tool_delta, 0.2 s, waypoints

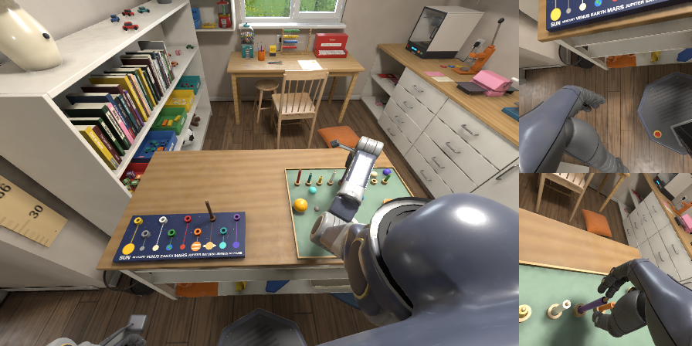R 385 614 577, 0 100 0, 47 0 88, 27, tips 15 26 125, 24 68 125, 6 68 125, -10 40 66, -21 39 59. L -261 593 -35, 31 85 -43, 50 -53 -68, 96, tips 15 12 123, 21 -106 124, 4 -106 125, -13 -107 122, -28 -104 102. Base. Head -26 48. Camera 729, 0 74 67, 100 0 0

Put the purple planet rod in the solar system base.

R500500508500500500500t500500500i500500500m500500500r500500500l500500499 L500500500500500500500 E500500
